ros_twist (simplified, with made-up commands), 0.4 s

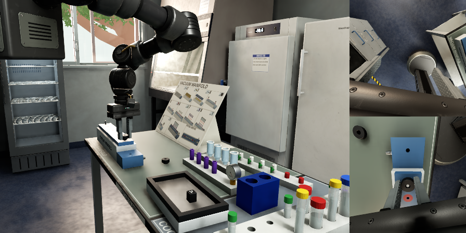R 381 -213 94, 0 0 -100, -84 54 0, 27. L 503 383 453, 0 0 -100, 0 -100 0, 110. Base. Camera -502 -669 362, 94 28 -20, 29 -96 0

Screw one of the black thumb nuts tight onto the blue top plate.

right_twist: {linear: {x: 0.001, y: -0.001, z: 0.002}, angular: {x: 0.00, y: 0.00, z: -0.85}}
right_gripper: {position: 0.042}
left_twist: {linear: {x: 0.000, y: 0.000, z: 0.000}, angular: {x: 0.00, y: 0.00, z: 0.00}}
left_gripper: {position: 0.110}
cmd_vel: {linear: {x: 0.000, y: 0.000}, angular: {z: 0.000}}
